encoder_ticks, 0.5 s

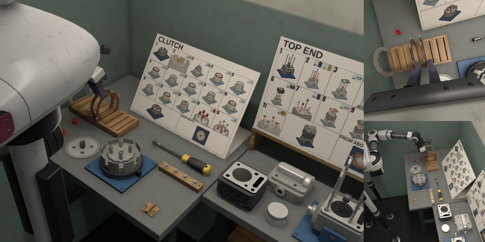R joints -88 90 87 121 -84 -72 -23, 692 173 940, 37 -8 -92, -20 -98 1, 18. Torso joints 645. Base. Camera -182 -522 1643, 74 33 -59, 45 -89 6
1048,3073,3035,3424,1096,1231,1786,18,645,0,0,2048

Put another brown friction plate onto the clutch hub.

1053,3068,3045,3422,1112,1235,1780,18,645,0,0,2048
